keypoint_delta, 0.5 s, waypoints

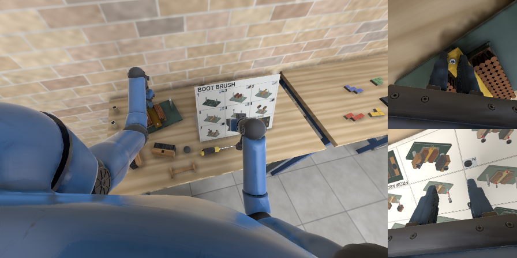R 192 621 408, -4 77 64, -100 0 -5, 48. L -268 725 592, 1 100 0, 95 -1 -31, 18. Base. Head 17 59. Camera 769, 0 86 51, 100 0 0

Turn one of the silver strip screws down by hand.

R500500500 L501501499482499510515499491 B500500500
